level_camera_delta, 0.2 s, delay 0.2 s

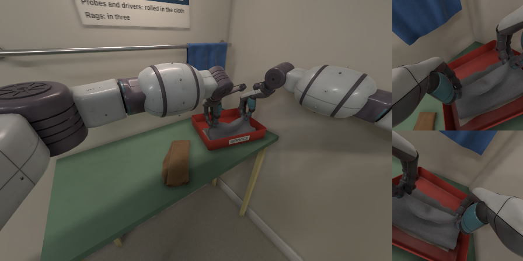R 257 354 674, -3 100 -7, -33 6 94, 1, tips 22 51 152, 30 71 153, 6 73 154. L 86 356 614, 14 99 -1, 33 -5 -94, 0, tips 22 -49 152, 30 -68 154, 6 -70 154. Base. Head -17 33. Camera 437, 0 54 84, 100 0 0

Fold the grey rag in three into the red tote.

R492517522494500497499t500501500i500500500m500500500 L492516523494500498499t500498499i500502499m500500500 B500500500
